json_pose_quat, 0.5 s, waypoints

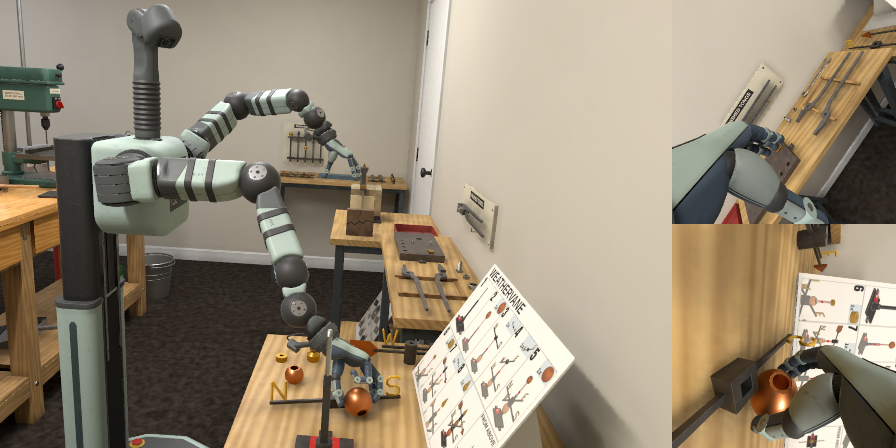R 599 -426 31, 19 -58 -79, 94 33 -1, 54, tips 13 7 105, 20 73 105, 5 74 105, -9 34 55. L 540 333 345, -1 0 -100, -98 17 0, 81, tips 13 10 103, 18 -89 104, 3 -89 105, -11 -90 102. Base. Camera 551 -1338 582, -1 97 -23, 100 2 5
{"right": {"position": [0.599, -0.426, 0.031], "rotation": [0.260, 0.545, 0.774, -0.192], "gripper": 0.054, "thumb": [0.013, 0.007, 0.105], "index": [0.020, 0.073, 0.105], "middle": [0.005, 0.074, 0.105], "ring": [-0.009, 0.034, 0.055]}, "left": {"position": [0.540, 0.333, 0.345], "rotation": [0.002, 0.642, -0.766, -0.001], "gripper": 0.081, "thumb": [0.013, 0.010, 0.103], "index": [0.018, -0.089, 0.104], "middle": [0.003, -0.089, 0.105], "ring": [-0.011, -0.090, 0.102]}, "base": [0.000, 0.000, 0.000]}

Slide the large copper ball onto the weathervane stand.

{"right": {"position": [0.599, -0.426, 0.030], "gripper": 0.047, "thumb": [0.013, 0.006, 0.105], "index": [0.020, 0.064, 0.105], "middle": [0.005, 0.064, 0.105], "ring": [-0.009, 0.034, 0.056]}, "left": {"position": [0.541, 0.333, 0.345]}}
